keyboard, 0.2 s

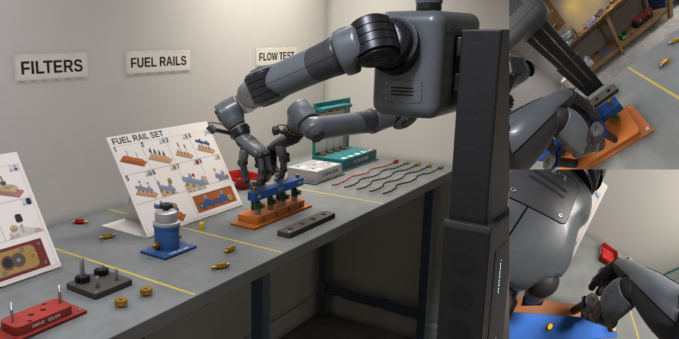R 73 422 1901, 0 100 1, -49 -1 87, 29, tips 16 24 123, 26 69 125, 6 70 124, -13 41 64. L -3 421 1798, 0 100 0, -83 0 56, 30, tips 16 -24 124, 26 -70 125, 6 -70 124, -13 -40 64. Base. Camera 544, 0 21 98, 100 0 0

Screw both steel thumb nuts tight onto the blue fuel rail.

R> f1 q24 L> f1 q24 index 0 0 -1
